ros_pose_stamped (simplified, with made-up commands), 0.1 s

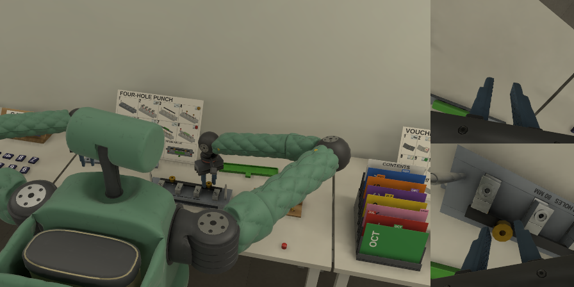R 703 -88 77, 0 0 -100, -61 79 0, 34. L 603 393 172, 0 -1 -100, -34 94 -1, 26. Base. Camera -670 -395 1296, 79 16 -59, 21 -98 2
right_pose: {position: {x: 0.7034, y: -0.0884, z: 0.0770}, orientation: {x: -0.325, y: 0.946, z: -0.001, w: 0.001}}
right_gripper: {position: 0.0339}
left_pose: {position: {x: 0.6031, y: 0.3933, z: 0.1717}, orientation: {x: -0.173, y: 0.985, z: -0.003, w: 0.001}}
left_gripper: {position: 0.0255}
base: {forward: 0.0000, left: 0.0000, turn_left: 0.000}

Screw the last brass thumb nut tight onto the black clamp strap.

right_pose: {position: {x: 0.7034, y: -0.0886, z: 0.0768}, orientation: {x: -0.344, y: 0.939, z: -0.002, w: 0.001}}
right_gripper: {position: 0.0000}
left_pose: {position: {x: 0.6030, y: 0.3934, z: 0.1716}, orientation: {x: -0.173, y: 0.985, z: -0.003, w: 0.001}}
